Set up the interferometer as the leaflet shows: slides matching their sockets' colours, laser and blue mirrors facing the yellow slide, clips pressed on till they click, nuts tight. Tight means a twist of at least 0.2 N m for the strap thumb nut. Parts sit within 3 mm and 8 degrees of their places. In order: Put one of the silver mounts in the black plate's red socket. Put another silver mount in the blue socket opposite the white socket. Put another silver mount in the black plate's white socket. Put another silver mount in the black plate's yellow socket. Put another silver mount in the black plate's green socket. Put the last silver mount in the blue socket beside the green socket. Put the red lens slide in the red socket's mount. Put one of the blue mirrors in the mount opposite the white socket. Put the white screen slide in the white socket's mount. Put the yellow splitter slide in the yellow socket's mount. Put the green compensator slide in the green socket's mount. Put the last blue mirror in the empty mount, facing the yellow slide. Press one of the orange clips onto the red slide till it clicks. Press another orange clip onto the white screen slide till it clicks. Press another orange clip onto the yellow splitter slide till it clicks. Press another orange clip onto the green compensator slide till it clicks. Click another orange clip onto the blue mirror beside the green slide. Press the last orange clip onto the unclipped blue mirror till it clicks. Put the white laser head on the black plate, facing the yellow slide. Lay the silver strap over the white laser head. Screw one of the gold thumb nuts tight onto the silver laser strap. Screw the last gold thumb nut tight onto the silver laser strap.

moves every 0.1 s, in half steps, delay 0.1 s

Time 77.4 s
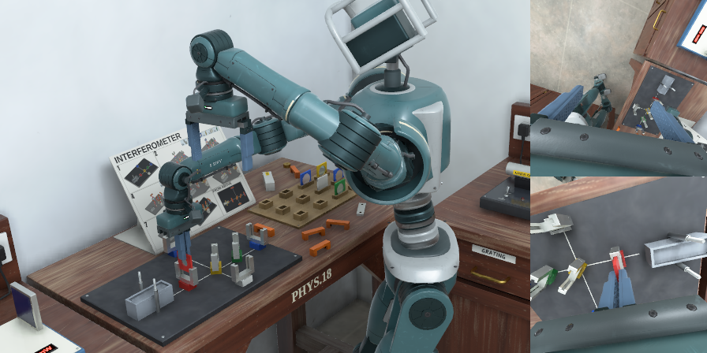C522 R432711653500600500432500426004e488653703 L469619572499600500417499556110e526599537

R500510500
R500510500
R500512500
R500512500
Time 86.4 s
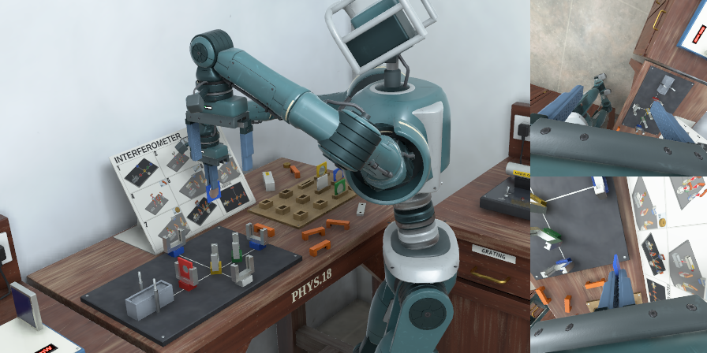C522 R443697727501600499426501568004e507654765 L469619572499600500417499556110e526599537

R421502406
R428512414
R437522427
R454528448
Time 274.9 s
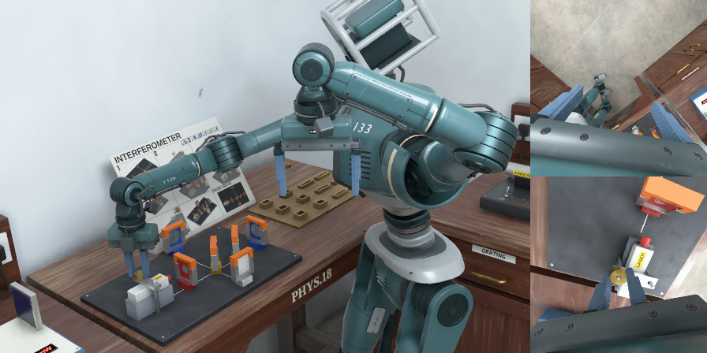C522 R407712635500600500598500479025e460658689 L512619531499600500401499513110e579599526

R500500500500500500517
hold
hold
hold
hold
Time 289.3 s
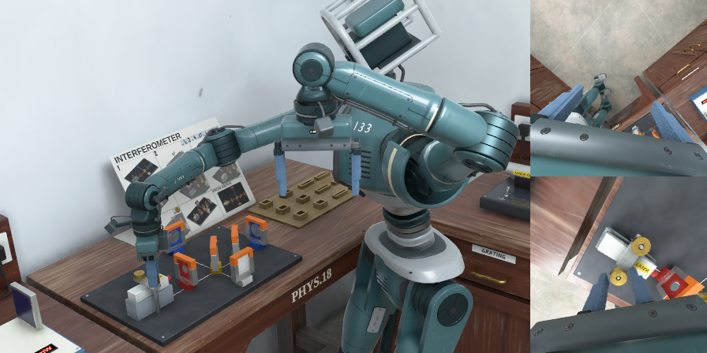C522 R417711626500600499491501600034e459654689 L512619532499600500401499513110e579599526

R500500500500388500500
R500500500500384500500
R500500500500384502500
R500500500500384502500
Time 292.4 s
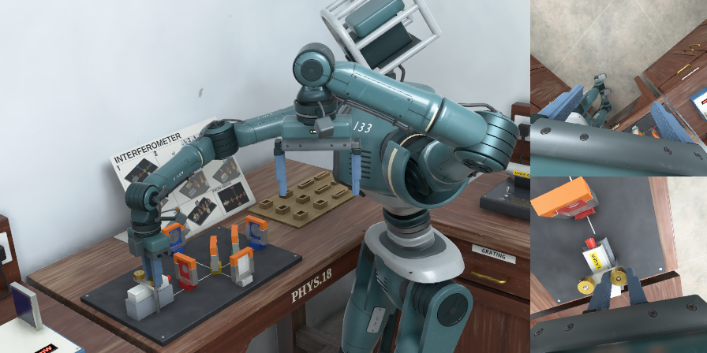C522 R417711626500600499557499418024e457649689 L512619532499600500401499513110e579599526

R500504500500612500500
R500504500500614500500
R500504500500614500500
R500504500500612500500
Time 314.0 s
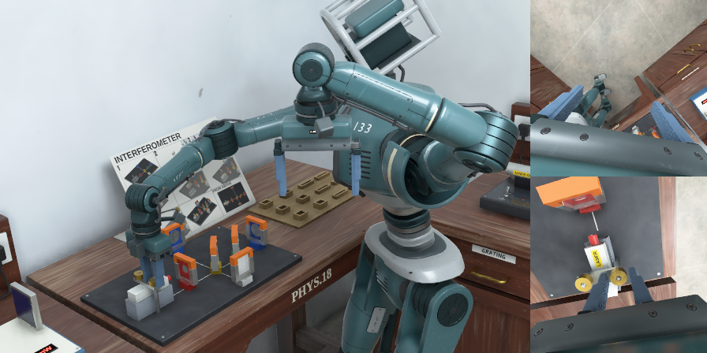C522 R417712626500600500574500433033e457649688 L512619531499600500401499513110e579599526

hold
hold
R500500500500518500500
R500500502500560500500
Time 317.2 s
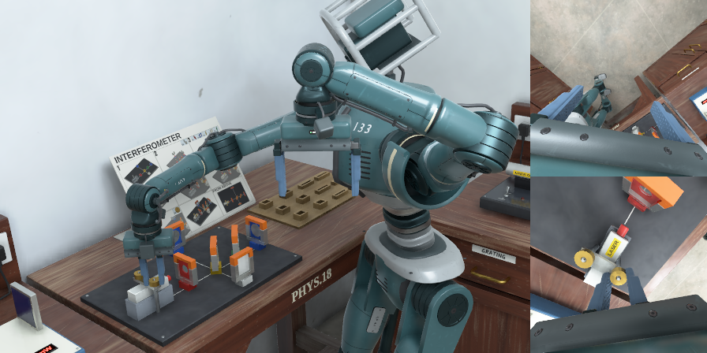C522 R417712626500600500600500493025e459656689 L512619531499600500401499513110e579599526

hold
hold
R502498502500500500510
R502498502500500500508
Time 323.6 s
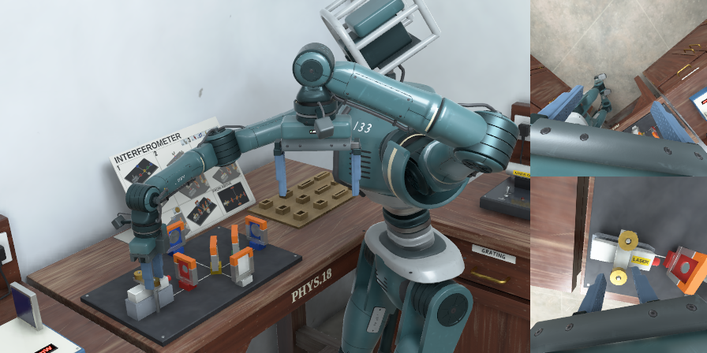C522 R417711626500600500528500596042e458654689 L512619531499600500401499513110e579599526

R455468539
R444500550
R457526535
R483538513
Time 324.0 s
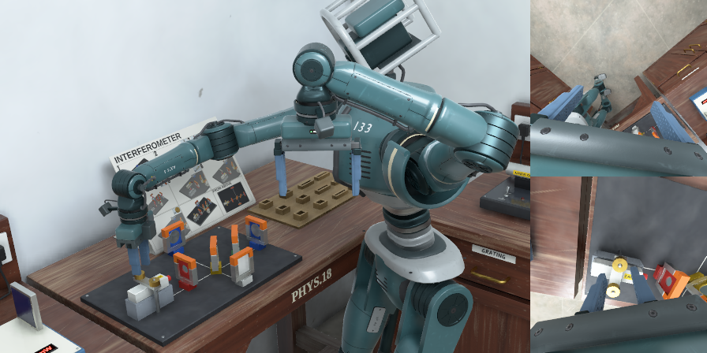C522 R407707634500600499528501596038e457650691 L512619532499600500401499513110e579599526

R498528502
hold
hold
hold
R500500500500500500462
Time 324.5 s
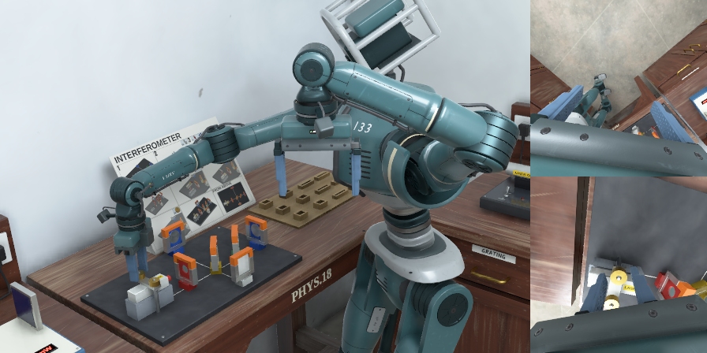C522 R407711635500600499528501596038e458652690 L512619532499600500401499513110e579599526

hold
hold
hold
hold
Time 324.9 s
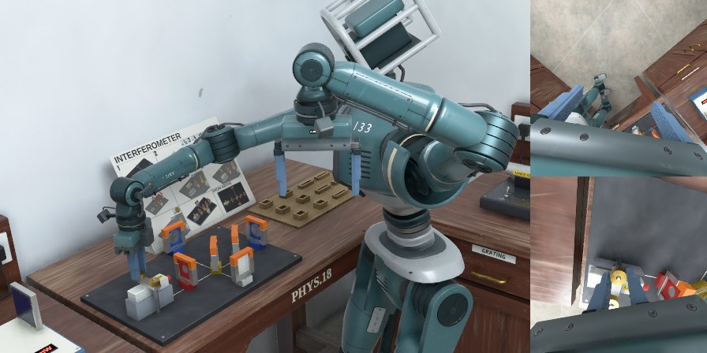C522 R407711635500600499528501596025e458652690 L512619531499600500401499513110e579599526

hold
R500500500500518500500
R500500500500550500500
R500500500500574500500
R500502500500582500500
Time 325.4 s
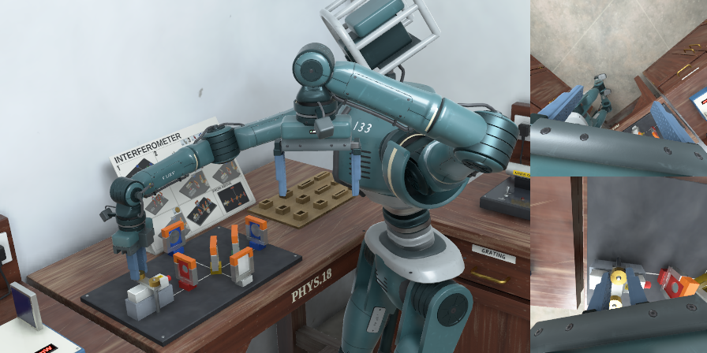C522 R407711635500600499543501590025e458652690 L512619531499600500401499513110e579599526

R500502500500582500500
R500502498500582500500
R500500500500564500500
R500500500500532500500
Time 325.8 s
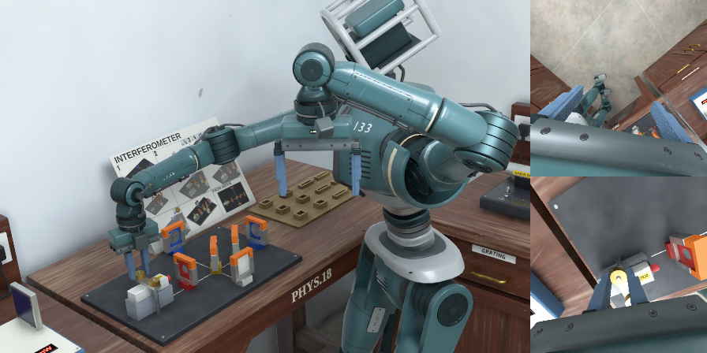C522 R407711635500600500586500550025e458653690 L512619532499600500401499513110e579599526

hold
hold
R500500500500522500500
R500500500500540500500
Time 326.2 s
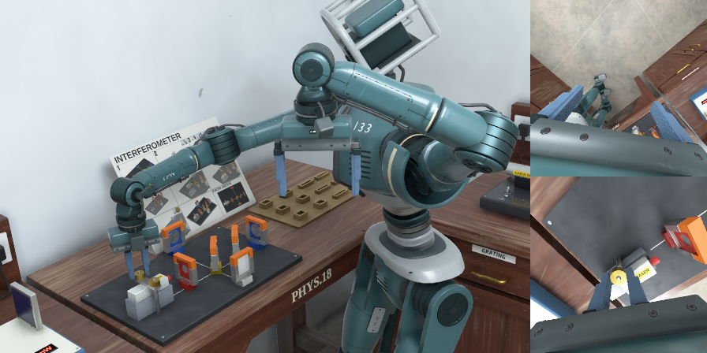C522 R407712635500600500592500538025e458653690 L512619531499600500401499513110e579599526

R500500500500530500500
hold
hold
R500500500500502500518
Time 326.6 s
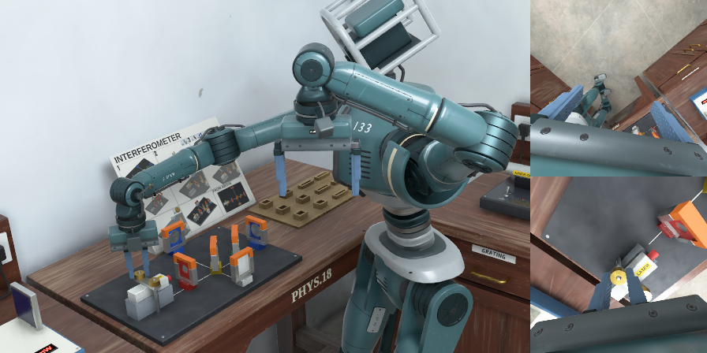C522 R407712635500600500598500521024e458653690 L512619531499600500401499513110e579599526

hold
hold
hold
hold
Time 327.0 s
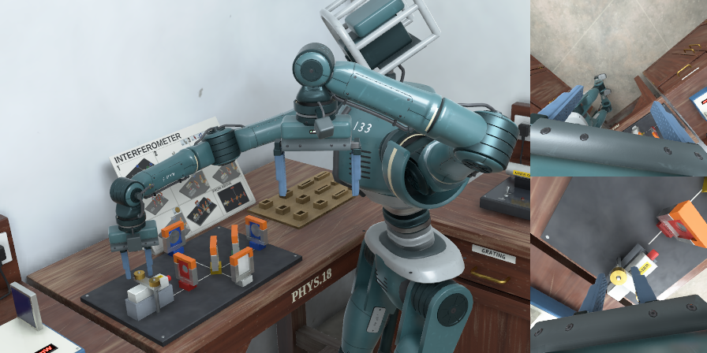C522 R407711635500600500598500520042e458653690 L512619531499600500401499513110e579599526

hold
R500464500
R504426502
R523404512
R548404526
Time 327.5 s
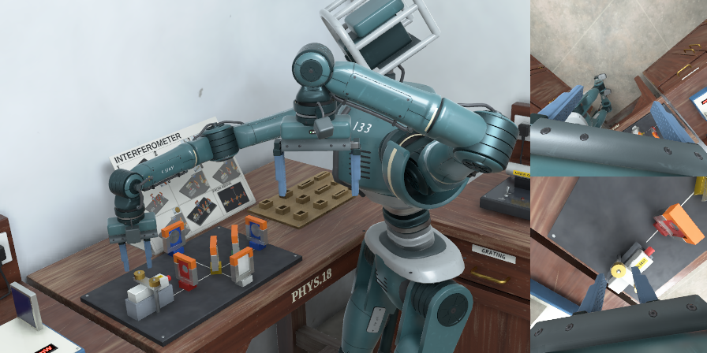C522 R407704635500600500598500520042e457650691 L512619531499600500401499513110e579599526

R569418539
R581438546
R575456542
R560468533
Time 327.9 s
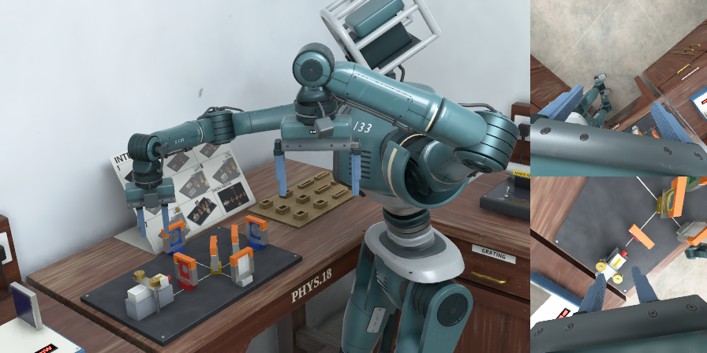C522 R421686642499600500598501520042e456645708 L512619532499600500401499513110e579599526

R535484519
R512496507
hold
hold
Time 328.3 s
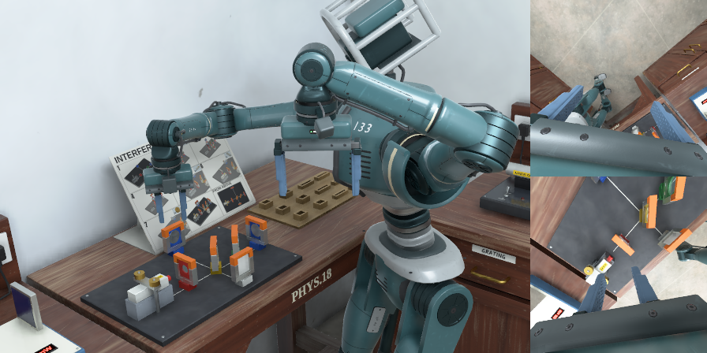C522 R429682647499600500598501520042e457645715 L512619532499600500401499513110e579599526

hold
hold
hold
hold
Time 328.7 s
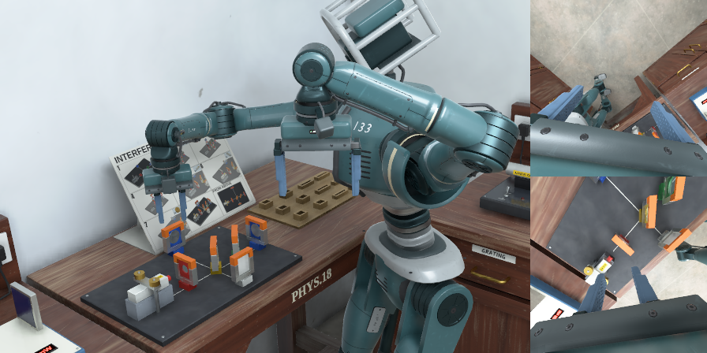C522 R429682647500600500598500520042e457645714 L512619532499600500401499513110e579599526

hold
hold
hold
hold
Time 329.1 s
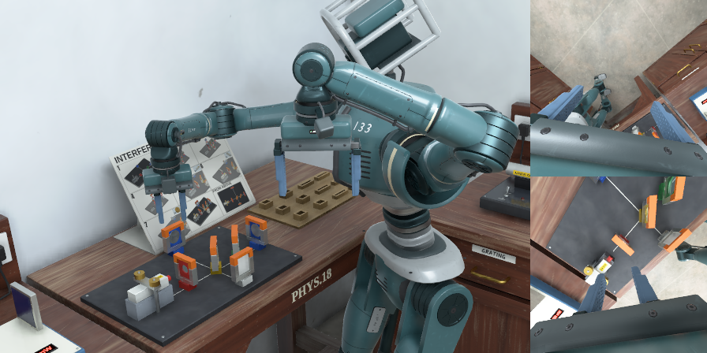C522 R429682647500600500598500520042e457645714 L512619531499600500401499513110e579599526

done
